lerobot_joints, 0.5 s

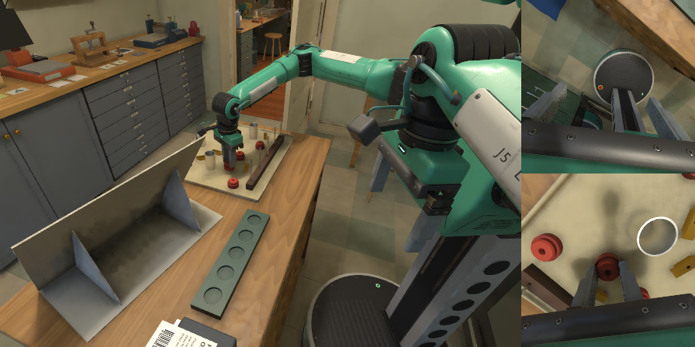R joints 87 56 -99 98 -93 78 7, 591 -339 46, -1 1 -100, 58 -81 -1, 30. L joints 111 54 -72 136 124 -104 88, 333 208 330, 0 0 -100, 0 -100 0, 110. Torso joints 648. Base. Camera 556 487 614, -8 -80 -60, -100 7 3
{"right_j1.pos": 86.8, "right_j2.pos": 56.2, "right_j3.pos": -99.3, "right_j4.pos": 98.5, "right_j5.pos": -93.2, "right_j6.pos": 78.3, "right_j7.pos": 7.2, "right_grip.pos": 27, "left_j1.pos": 110.8, "left_j2.pos": 54.4, "left_j3.pos": -72.4, "left_j4.pos": 136.5, "left_j5.pos": 124.1, "left_j6.pos": -103.7, "left_j7.pos": 88.2, "left_grip.pos": 100, "t1.pos": 648.1, "forward.pos": 0.0, "left.pos": 0.0, "turn_left.pos": 0.0}

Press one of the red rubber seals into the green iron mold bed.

{"right_j1.pos": 95.7, "right_j2.pos": 60.7, "right_j3.pos": -96.3, "right_j4.pos": 109.9, "right_j5.pos": -87.7, "right_j6.pos": 87.2, "right_j7.pos": 8.7, "right_grip.pos": 0, "left_j1.pos": 110.9, "left_j2.pos": 54.3, "left_j3.pos": -72.3, "left_j4.pos": 136.3, "left_j5.pos": 124.3, "left_j6.pos": -103.8, "left_j7.pos": 88.1, "left_grip.pos": 100, "t1.pos": 646.3, "forward.pos": -0.1, "left.pos": -0.2, "turn_left.pos": 0.0}
